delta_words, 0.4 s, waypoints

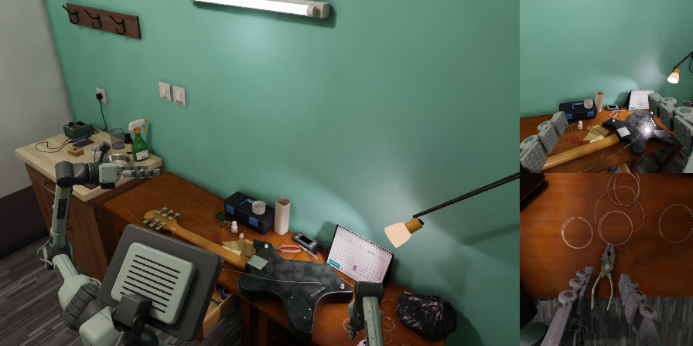R 331 988 681, 10 99 10, 65 0 -76, 42. L -316 599 985, 85 21 48, 52 -37 -77, 116. Camera 1788, 2 52 86, 100 -3 0

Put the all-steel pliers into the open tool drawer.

R right 3 down 36 away 3 tipnear 2 tipleft 2 L right 0
